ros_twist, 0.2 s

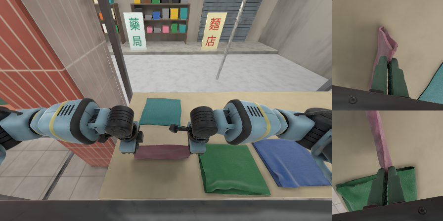R 387 -109 936, 15 -1 -99, 99 -1 15, 4. L 388 131 939, 15 0 -99, 99 0 15, 4. Base. Head 0 45. Camera 149 0 1396, 71 0 -71, 0 -100 0

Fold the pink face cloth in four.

right_twist: {linear: {x: -0.053, y: 0.001, z: -0.068}, angular: {x: 0.00, y: -0.12, z: 0.00}}
right_gripper: {position: 0.000}
left_twist: {linear: {x: -0.055, y: 0.000, z: -0.068}, angular: {x: 0.01, y: -0.12, z: -0.04}}
left_gripper: {position: 0.000}
cmd_vel: {linear: {x: 0.000, y: 0.000}, angular: {z: 0.00}}
head: {pan: 0.00, tilt: 0.00}
